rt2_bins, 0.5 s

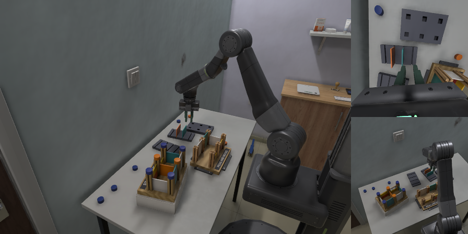R 566 -190 127, -1 0 -100, -96 -28 0, 20. Base. Camera 121 838 747, 41 -78 -47, -89 -46 1

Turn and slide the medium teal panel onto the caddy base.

0 147 125 109 128 128 101 209 128 128 128
